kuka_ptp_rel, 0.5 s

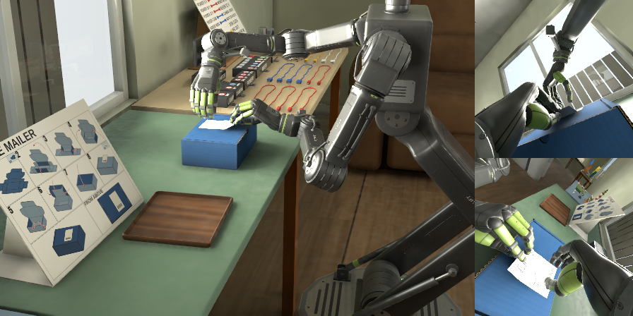R joints 71 18 -64 68 91 -74 -46, 546 -11 122, 0 -1 -100, 3 100 -1, 30, tips 15 25 124, 21 69 125, 4 69 125, -12 70 121, -27 72 109. L joints 23 15 -75 104 -75 -78 93, 469 -9 106, 91 -3 -41, -41 -11 -91, 0, tips 15 -40 124, 22 -50 126, 4 -54 124, -13 -53 121, -27 -49 109. Torso joints 357. Base. Camera 54 1815 727, 20 -91 -37, -98 -22 -1

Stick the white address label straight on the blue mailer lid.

R: PTP_REL {A1 0.00, A2 0.03, A3 0.00, A4 0.07, A5 -0.01, A6 0.01, A7 0.04}
L: PTP_REL {A1 -0.54, A2 -1.45, A3 0.03, A4 -0.59, A5 -1.12, A6 -1.76, A7 -1.29}
